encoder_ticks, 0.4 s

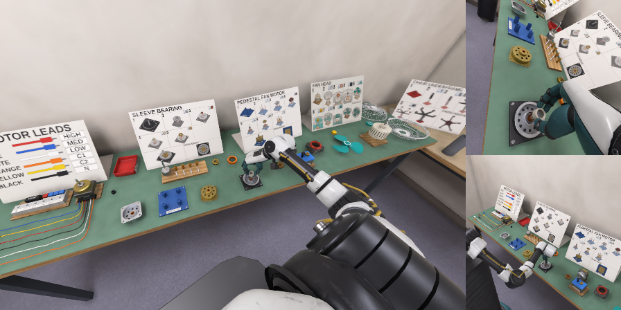R joints 3 49 96 72 -67 -40, 433 -411 71, 0 0 -100, 76 65 0, 19, tips 14 30 124, 24 64 125, 6 64 125, -10 41 61, -22 40 55. Torso joints 404. Base. Head -34 45. Camera 63 -51 708, 58 -39 -72, -56 -83 0
2082,2601,3136,2864,1290,1590,19,14,30,124,24,64,125,6,64,125,-10,41,61,-22,40,55,404,0,0,2048,1661,2560

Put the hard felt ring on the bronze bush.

2094,2563,3089,2847,1288,1549,4,15,34,123,23,63,125,6,62,124,-10,41,61,-22,40,55,404,0,0,2048,1662,2560
